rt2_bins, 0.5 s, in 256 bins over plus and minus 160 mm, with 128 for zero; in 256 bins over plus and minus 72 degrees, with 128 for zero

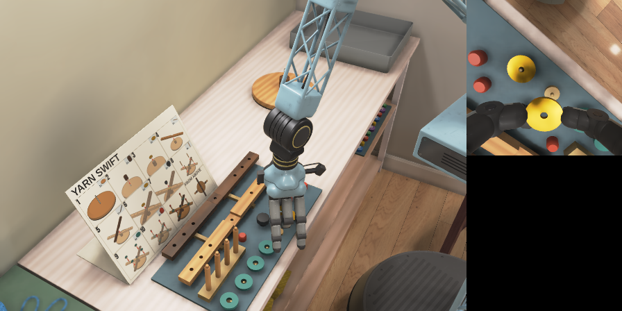R 370 455 71, 0 0 -100, -81 59 -1, 34, tips 0 -30 158, 30 102 173, 0 27 159, -30 104 173. Base. Camera -171 1125 1006, 55 -52 -65, -69 -73 -1

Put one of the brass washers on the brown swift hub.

0 184 63 152 128 128 128 223 128 128 128 128 124 129 128 128 128 128 124 129 128 128 128
